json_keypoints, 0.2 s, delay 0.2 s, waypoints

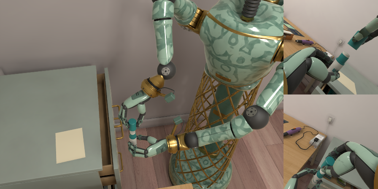R 486 -146 224, 33 18 -93, 65 -76 8, 17, tips 13 24 104, 18 53 106, 4 54 105. L 490 -143 130, 12 -98 -16, -99 -11 -5, 19, tips 13 -23 104, 17 -53 105, 3 -54 105. Camera 853 162 894, -54 -40 -74, -59 81 -1
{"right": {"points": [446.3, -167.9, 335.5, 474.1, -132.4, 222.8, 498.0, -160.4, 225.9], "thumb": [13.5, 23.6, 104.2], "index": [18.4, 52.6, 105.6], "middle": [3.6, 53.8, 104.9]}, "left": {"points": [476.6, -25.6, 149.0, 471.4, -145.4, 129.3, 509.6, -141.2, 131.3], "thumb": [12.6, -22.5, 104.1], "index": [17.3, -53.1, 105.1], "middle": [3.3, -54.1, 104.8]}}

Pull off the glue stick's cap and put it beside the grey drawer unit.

{"right": {"points": [443.8, -177.3, 335.1, 477.2, -147.6, 223.2, 491.3, -164.6, 225.0], "thumb": [15.5, 40.6, 99.2], "index": [17.1, 38.6, 100.6], "middle": [3.9, 47.9, 102.5]}, "left": {"points": [476.6, -25.5, 148.7, 478.4, -144.6, 129.4, 502.5, -141.9, 130.6], "thumb": [14.6, -39.0, 98.6], "index": [17.3, -42.6, 101.1], "middle": [3.3, -49.1, 102.8]}}
